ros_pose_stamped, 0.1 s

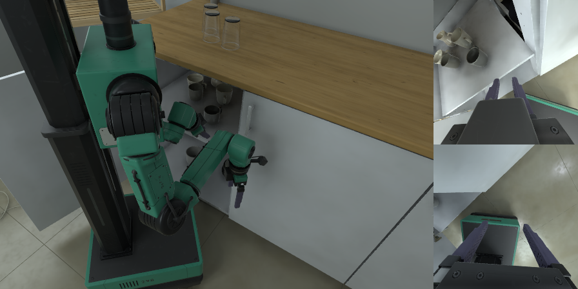R 341 -98 527, -2 3 -100, 0 -100 -3, 80. L 277 128 630, 41 48 -77, 33 -87 -36, 28. Camera 121 -669 1326, 18 71 -68, 98 -21 4
right_pose: {position: {x: 0.3407, y: -0.0980, z: 0.5271}, orientation: {x: -1.000, y: 0.000, z: 0.008, w: 0.014}}
right_gripper: {position: 0.0800}
left_pose: {position: {x: 0.2771, y: 0.1282, z: 0.6301}, orientation: {x: -0.934, y: -0.118, z: -0.250, w: 0.227}}
left_gripper: {position: 0.0280}

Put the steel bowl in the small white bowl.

right_pose: {position: {x: 0.3412, y: -0.0982, z: 0.5250}, orientation: {x: -1.000, y: 0.000, z: 0.008, w: 0.014}}
left_pose: {position: {x: 0.2762, y: 0.1279, z: 0.6276}, orientation: {x: -0.934, y: -0.118, z: -0.250, w: 0.226}}
